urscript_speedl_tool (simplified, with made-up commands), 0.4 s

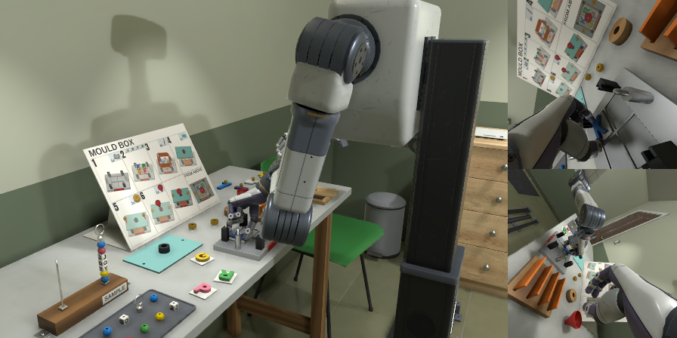R 97 419 1387, -57 82 1, -50 -33 -80, 15, tips 15 32 125, 24 61 125, 6 62 125, -10 40 66, -22 39 60. L -42 541 1129, -22 88 -42, 89 0 -45, 19, tips 15 -23 124, 16 -68 125, 7 -45 63, -11 -43 56, -22 -41 51. Base. Camera 574, 0 30 95, 100 -1 0

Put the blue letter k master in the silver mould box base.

right: speedl(in_tool([0.000, 0.000, 0.000, 0.00, 0.00, 0.00]), a=5)
right: rq_move(216)
right: set_thumb([0.000, 0.000, 0.000])
right: set_index([0.000, 0.000, 0.000])
right: set_middle([0.000, 0.000, 0.000])
right: set_ring([0.000, 0.000, 0.000])
right: set_little([0.000, 0.000, 0.000])
left: speedl(in_tool([0.002, 0.001, 0.001, -0.02, -0.04, 0.00]), a=5)
left: rq_move(246)
left: set_thumb([0.000, 0.000, 0.000])
left: set_index([0.000, 0.000, 0.000])
left: set_middle([0.000, 0.000, 0.000])
left: set_ring([0.000, 0.000, 0.000])
left: set_little([0.000, 0.000, 0.000])
set_base([0.000, 0.000, 0.000])
